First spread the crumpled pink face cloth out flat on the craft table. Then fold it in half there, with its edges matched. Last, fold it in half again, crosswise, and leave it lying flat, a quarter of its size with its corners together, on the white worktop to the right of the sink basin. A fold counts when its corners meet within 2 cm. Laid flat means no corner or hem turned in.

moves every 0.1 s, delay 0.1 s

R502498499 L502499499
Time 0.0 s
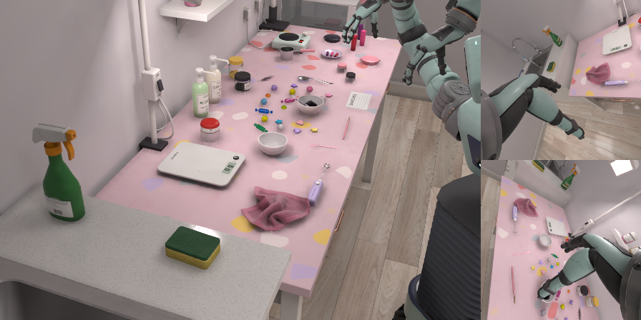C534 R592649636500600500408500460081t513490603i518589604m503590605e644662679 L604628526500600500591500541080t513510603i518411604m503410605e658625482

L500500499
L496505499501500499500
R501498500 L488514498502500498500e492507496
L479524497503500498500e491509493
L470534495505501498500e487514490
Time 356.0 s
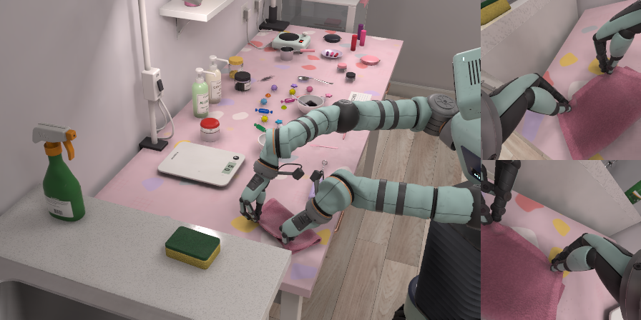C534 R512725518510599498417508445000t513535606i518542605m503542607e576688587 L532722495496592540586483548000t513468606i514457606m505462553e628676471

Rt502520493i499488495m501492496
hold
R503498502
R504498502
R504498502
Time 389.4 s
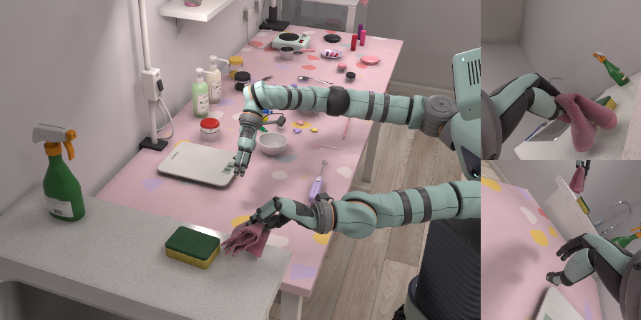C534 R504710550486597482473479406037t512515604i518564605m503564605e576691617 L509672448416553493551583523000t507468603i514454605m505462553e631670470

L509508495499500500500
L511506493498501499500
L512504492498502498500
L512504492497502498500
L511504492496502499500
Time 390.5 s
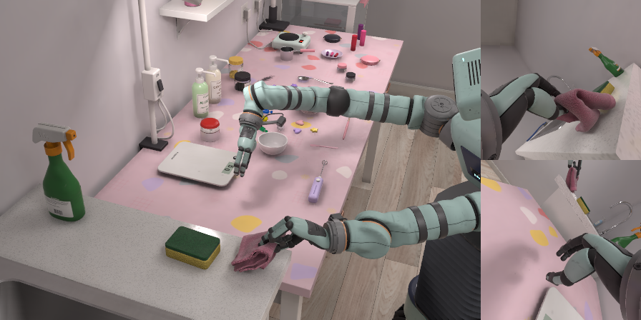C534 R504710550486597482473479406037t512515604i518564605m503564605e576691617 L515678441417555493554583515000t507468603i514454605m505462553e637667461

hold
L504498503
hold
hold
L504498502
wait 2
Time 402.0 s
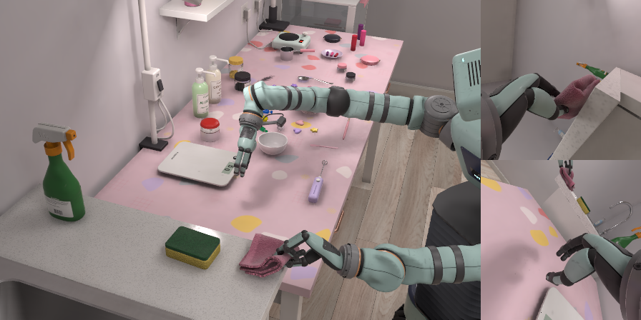C534 R504710550486597482473479406037t512515604i518564605m503564605e576691617 L522685439409540490541589482000t508468603i514454605m505462553e645685443

L507502500504497511500
L506502500504497511500
L505502500504498510500
L504501501503499507500
hold
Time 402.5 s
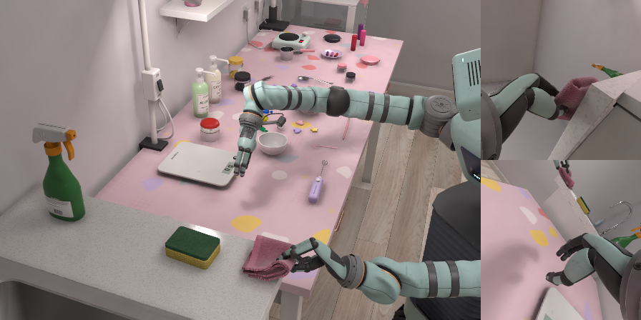C534 R504710550486597482473479406037t512515604i518564605m503564605e576691617 L524686438404523487525596491000t507468603i514454606m505462553e645692442

L503498502500500501500
L503498501500500501500
hold
hold
hold
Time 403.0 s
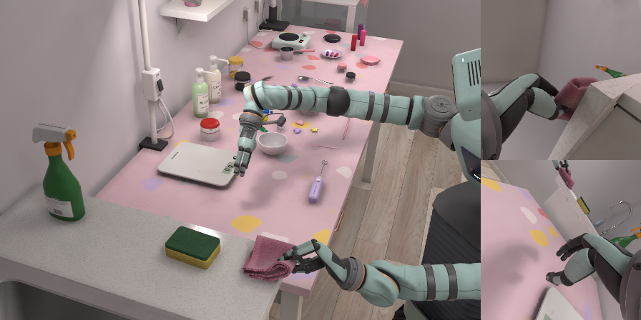C534 R504710550486597482473479406037t512515604i518564605m503564605e576691617 L524686438403521487523597491000t507468603i514454606m505462553e645692442

hold
L502497501
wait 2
L502498501
hold
L502498501500500501500
L503499501502499504500
L503500501503499508500
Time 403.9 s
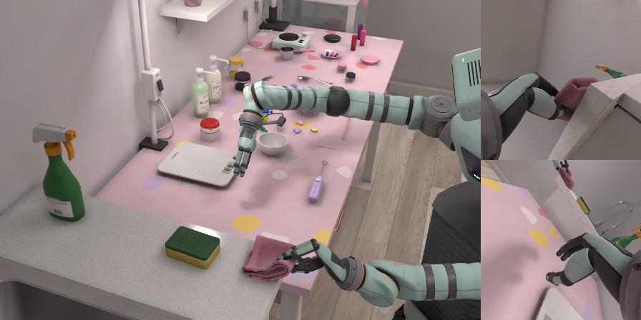C534 R504710550486597482473479406037t512515604i518564605m503564605e576691617 L524686438403520487521597492000t507468603i514454606m505462553e645693442

L503500501503499510500
L503501501504499510500
L503501500504500509500
L502500501503500508500
L503499501502499505500
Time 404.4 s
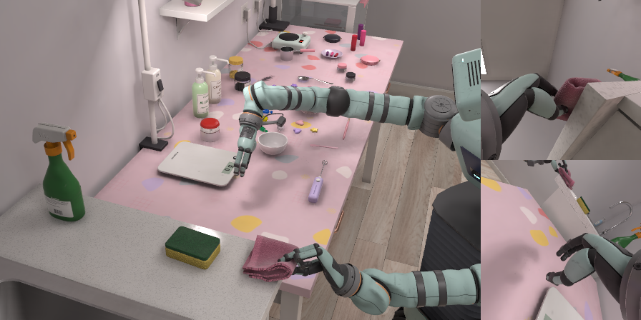C534 R504710550486597482473479406037t512515604i518564605m503564605e576691617 L524687438401505487505600498000t507467603i514454606m505462553e641699446

L503499501i505527485
L503498500500500501500
hold
L502498501
hold
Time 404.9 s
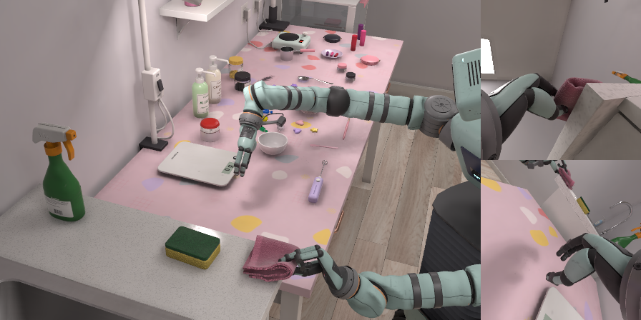C534 R504710550486597482473479406037t512515604i518564605m503564605e576691617 L524687438401501486502600499000t507467603i514454606m505462553e641699446

L502497501498500496500
L502496501497500492500
L502496501496500490500
L501496501496500490500
L500496502496500490500
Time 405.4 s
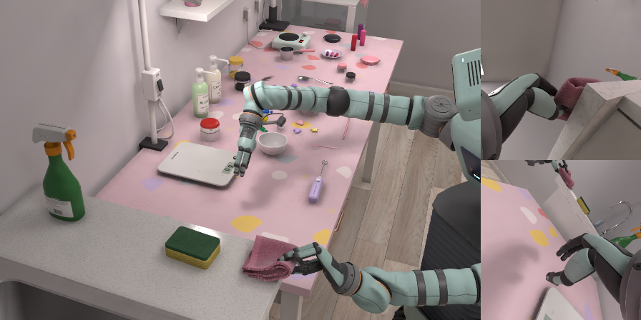C534 R505710550486597482473479406037t512515604i518564605m503564605e576691617 L523686438402513486514599495000t507467603i514454606m505462553e643695443

L500496502496500490500
L499495503497500491500
L497496503497500491500
L496496504497500491500
L496496505497500492500
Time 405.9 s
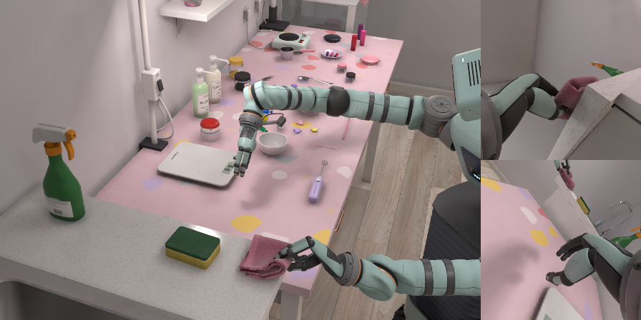C534 R504710550486597482473479406037t512515604i518564605m503564605e576691617 L521686439406530484532594488000t507468603i514454606m505462553e644690444

L494496507498500495500
L493497507499500497500
L493498507499500498500
L494498506499500498500
L498497504
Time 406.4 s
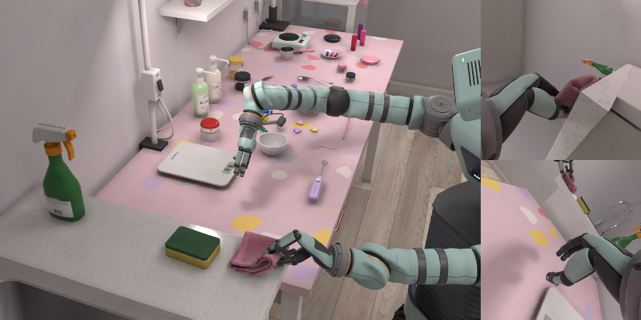C534 R504710550486597482473479406037t512515604i518564605m503564605e576691617 L516686441408536484539591486000t508468603i514454605m505462553e640689448

hold
hold
L504499502
hold
hold
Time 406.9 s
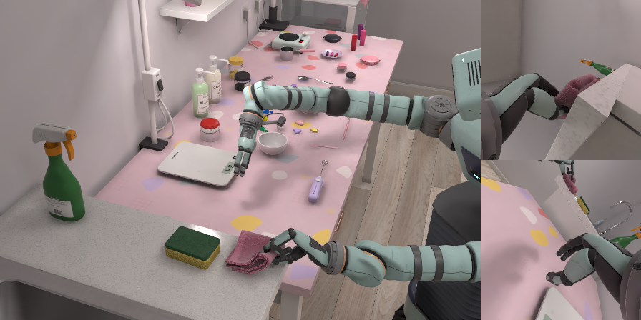C534 R504710550486597482473479406037t512515604i518564605m503564605e576691617 L515685442409537484540591485000t508468603i514454605m505462553e638689450

hold
L505498502
hold
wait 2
L506497501501500504500
L507495501503500508500
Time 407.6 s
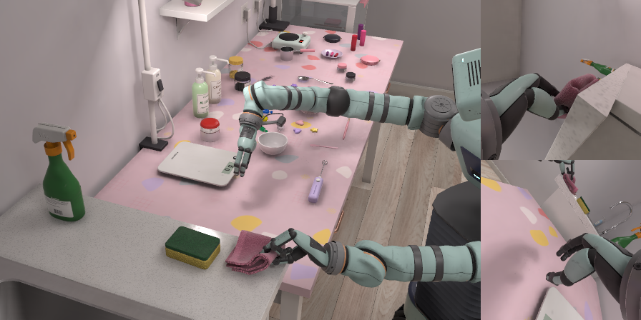C534 R504710550486597482473479406037t512515604i518564605m503564605e576691617 L515685442408536484539591486000t508468603i514454605m505462553e638689449

L507495500504500510500
L507495499504500510500
L507495500503500510500
L507496500503500510500t508475489
L507497499504500510500e494507508
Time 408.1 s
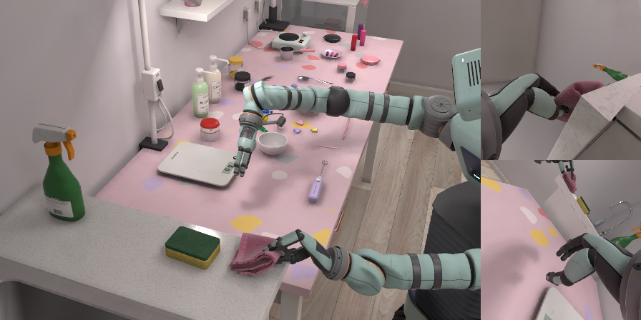C534 R504710550486597482473479406037t512515604i518564605m503564605e576691617 L517683441403520486522597492000t507468603i514454606m505462553e638694449

L507496499504500510500
L507496500503500510500
L507497500503499510500
L506497499504500509500
L506497499503500508500
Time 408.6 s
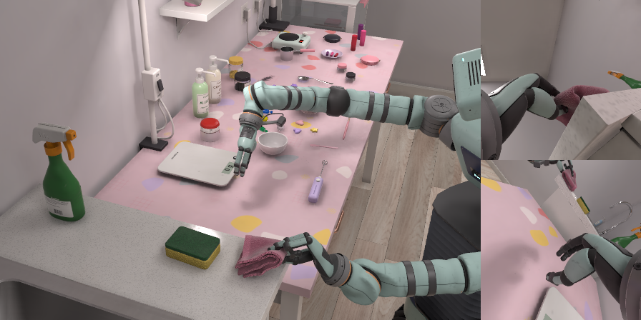C534 R504710550486597482473479406037t512515604i518564605m503564605e576691617 L519682441401505486505600498000t507467603i514454606m505462553e637696451

L505498501502500506500
hold
hold
hold
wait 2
L503498500
